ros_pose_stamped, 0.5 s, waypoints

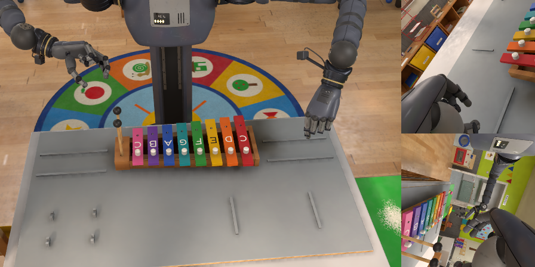R 379 -218 239, 76 51 -42, -52 85 9, 50, tips 15 14 124, 24 79 125, 6 79 126, -10 40 66, -22 39 60. L 521 375 140, 0 0 -100, -84 55 0, 14, tips 15 -27 124, 15 -68 126, 6 -43 74, -10 -40 66, -22 -39 59. Camera 1476 -10 1104, -70 6 -71, 7 100 1
right_pose: {position: {x: 0.3786, y: -0.2176, z: 0.2387}, orientation: {x: -0.204, y: 0.816, z: 0.183, w: 0.509}}
right_gripper: {position: 0.0498}
right_thumb: {thumb_x: 0.0147, thumb_y: 0.0145, thumb_z: 0.1243}
right_index: {index_x: 0.0240, index_y: 0.0793, index_z: 0.1255}
right_middle: {middle_x: 0.0063, middle_y: 0.0793, middle_z: 0.1257}
right_ring: {ring_x: -0.0100, ring_y: 0.0399, ring_z: 0.0664}
right_little: {little_x: -0.0216, little_y: 0.0388, little_z: 0.0596}
left_pose: {position: {x: 0.5212, y: 0.3752, z: 0.1403}, orientation: {x: 0.474, y: -0.880, z: -0.001, w: 0.001}}
left_gripper: {position: 0.0140}
left_thumb: {thumb_x: 0.0151, thumb_y: -0.0266, thumb_z: 0.1240}
left_index: {index_x: 0.0148, index_y: -0.0679, index_z: 0.1257}
left_middle: {middle_x: 0.0059, middle_y: -0.0434, middle_z: 0.0741}
left_ring: {ring_x: -0.0096, ring_y: -0.0402, ring_z: 0.0660}
left_little: {little_x: -0.0216, little_y: -0.0392, little_z: 0.0593}

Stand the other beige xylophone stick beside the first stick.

right_pose: {position: {x: 0.3525, y: -0.2491, z: 0.2540}, orientation: {x: -0.205, y: 0.816, z: 0.183, w: 0.508}}
right_gripper: {position: 0.0499}
right_thumb: {thumb_x: 0.0148, thumb_y: 0.0144, thumb_z: 0.1243}
right_index: {index_x: 0.0240, index_y: 0.0794, index_z: 0.1254}
right_middle: {middle_x: 0.0063, middle_y: 0.0793, middle_z: 0.1256}
right_ring: {ring_x: -0.0101, ring_y: 0.0398, ring_z: 0.0664}
right_little: {little_x: -0.0214, little_y: 0.0388, little_z: 0.0596}
left_pose: {position: {x: 0.5215, y: 0.3753, z: 0.1401}, orientation: {x: 0.474, y: -0.880, z: -0.001, w: 0.001}}
left_thumb: {thumb_x: 0.0153, thumb_y: -0.0265, thumb_z: 0.1241}
left_index: {index_x: 0.0146, index_y: -0.0679, index_z: 0.1257}
left_middle: {middle_x: 0.0058, middle_y: -0.0435, middle_z: 0.0743}
left_ring: {ring_x: -0.0096, ring_y: -0.0402, ring_z: 0.0661}
left_little: {little_x: -0.0213, little_y: -0.0393, little_z: 0.0585}
